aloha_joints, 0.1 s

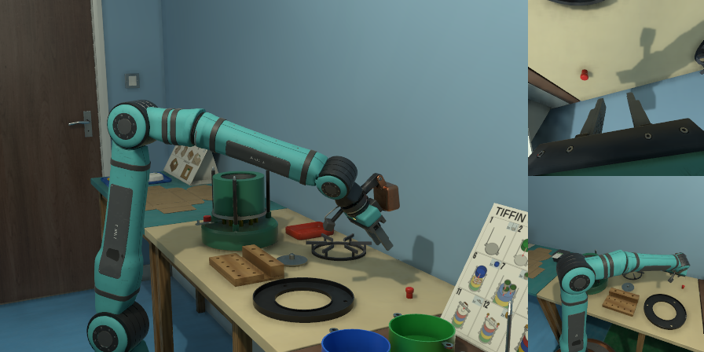R joints 62 4 103 31 47 -55, 484 -604 127, 55 -22 -80, 38 92 1, 38. Camera -800 -1504 614, 68 71 -20, 72 -70 -2
[1.076, 0.075, 1.798, 0.545, 0.824, -0.964, 0.35]

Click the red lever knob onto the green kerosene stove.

[1.122, 0.159, 1.763, 0.646, 0.772, -1.088, 0.35]
